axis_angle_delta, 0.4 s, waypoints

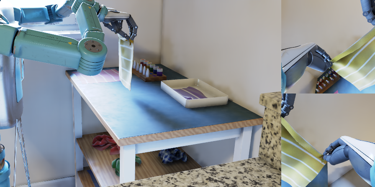R 574 -26 286, 46 1 -89, 89 2 46, 0, tips 16 44 122, 23 54 125, 4 53 123. L 570 172 285, 45 1 -89, -89 -2 -45, 0, tips 16 -45 121, 20 -58 125, 4 -56 123. Base. Camera 192 -1375 508, 29 91 -31, 95 -30 2

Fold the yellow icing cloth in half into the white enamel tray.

right position: 0.0 0.0 0.0; rotation: -0.30 -0.01 -0.95 0.1; thumb: 0.2 1.8 -0.9; index: -0.3 -1.4 -0.6; middle: 0.0 -0.5 -0.2
left position: 0.0 0.0 0.0; thumb: 0.2 -1.7 -0.8; index: 0.0 1.6 -0.6; middle: -0.1 0.3 -0.1
base: 0.0 0.0 0.0
